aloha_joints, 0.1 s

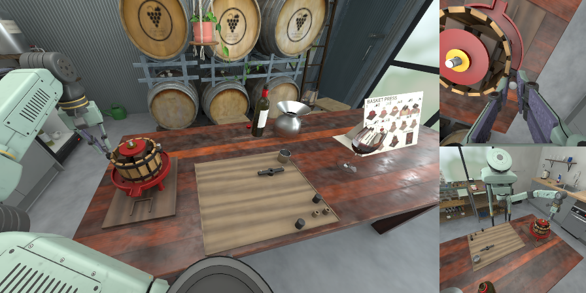R joints -82 107 76 71 78 109 152, 638 411 223, 0 0 -100, -58 82 0, 14. Torso joints 614. Base. Head 0 40. Camera 241 0 553, 77 0 -64, 0 -100 0
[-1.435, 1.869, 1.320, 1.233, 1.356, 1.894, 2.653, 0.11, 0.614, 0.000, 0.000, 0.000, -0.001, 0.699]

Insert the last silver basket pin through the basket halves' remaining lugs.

[-1.440, 1.862, 1.323, 1.244, 1.359, 1.887, 2.649, 0.05, 0.614, 0.000, 0.000, 0.000, -0.001, 0.698]
